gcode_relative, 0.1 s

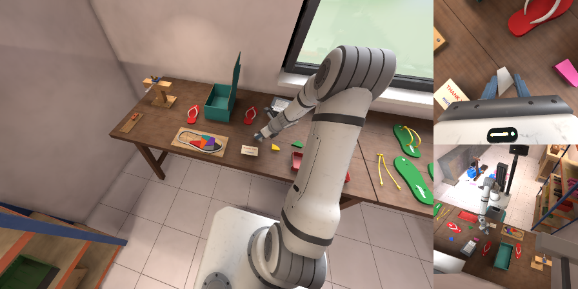R 602 97 25, 24 35 -90, 82 -57 0, 36. Base. Camera -5 171 685, 58 17 -80, 28 -96 0

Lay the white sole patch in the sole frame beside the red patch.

G91 G1 X-0.4 Y-0.1 Z3.4 A0.0 B0.0 C0.0 S32.7
